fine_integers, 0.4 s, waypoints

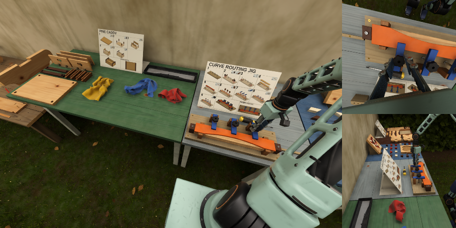R 483 -189 913, 1 1 -100, -44 90 0, 35. Base. Camera -8 155 1529, 58 16 -80, 27 -96 0
48256,-18867,91274,-7024,30556,63,3514,0,0,0

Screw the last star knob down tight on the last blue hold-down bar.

48310,-18992,91293,-16431,26723,-61,4620,16,-11,1
